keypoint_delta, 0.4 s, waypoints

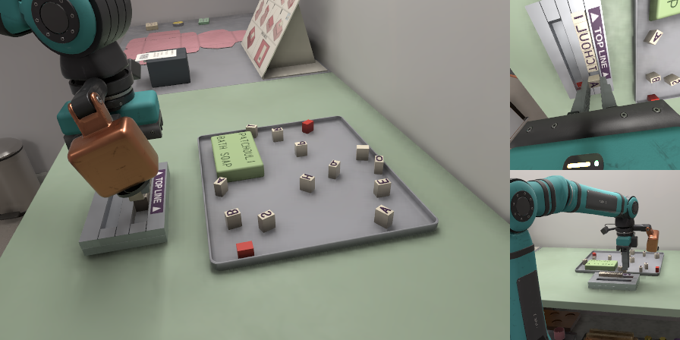R -188 277 432, 0 100 0, 99 0 17, 19. Camera 349, -4 52 85, 100 8 0

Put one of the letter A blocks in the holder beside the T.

R499522503518500502481501496
